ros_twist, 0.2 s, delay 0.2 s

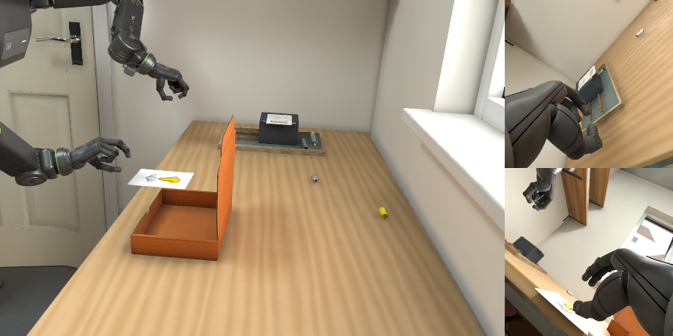R 403 -217 46, 84 19 -50, 49 11 86, 30, tips 13 18 104, 20 61 105, 5 61 105, -8 34 56, -18 33 50. L 531 41 143, 26 14 -96, -97 4 -26, 7, tips 14 -26 90, 15 -54 91, 5 -37 62, -8 -34 55, -18 -33 50. Base. Camera 556 -1316 443, 14 93 -35, 99 -13 5

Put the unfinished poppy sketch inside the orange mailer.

right_twist: {linear: {x: -0.002, y: 0.000, z: -0.046}, angular: {x: 0.00, y: 0.00, z: 0.00}}
right_gripper: {position: 0.030}
right_thumb: {thumb_x: 0.000, thumb_y: 0.000, thumb_z: 0.000}
right_index: {index_x: 0.000, index_y: 0.000, index_z: 0.000}
right_middle: {middle_x: 0.000, middle_y: 0.000, middle_z: 0.000}
right_ring: {ring_x: 0.000, ring_y: 0.000, ring_z: 0.000}
right_little: {little_x: 0.000, little_y: 0.000, little_z: 0.000}
left_twist: {linear: {x: 0.000, y: 0.000, z: 0.000}, angular: {x: 0.00, y: 0.00, z: 0.00}}
left_gripper: {position: 0.007}
left_thumb: {thumb_x: 0.000, thumb_y: 0.000, thumb_z: 0.000}
left_index: {index_x: 0.000, index_y: 0.000, index_z: 0.000}
left_middle: {middle_x: 0.000, middle_y: 0.000, middle_z: 0.000}
left_ring: {ring_x: 0.000, ring_y: 0.000, ring_z: 0.000}
left_little: {little_x: 0.000, little_y: 0.000, little_z: 0.000}
cmd_vel: {linear: {x: 0.000, y: 0.000}, angular: {z: 0.00}}
